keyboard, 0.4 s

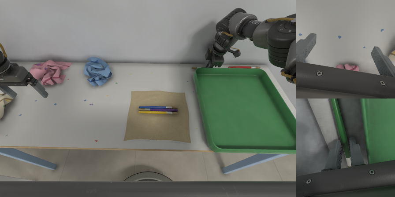R 334 550 598, 0 98 18, -3 18 -98, 17. L -450 432 323, 0 100 0, -100 0 0, 110. Base. Head 0 55. Camera 569, 0 82 57, 100 0 0

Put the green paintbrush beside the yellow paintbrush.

R> d1 x7
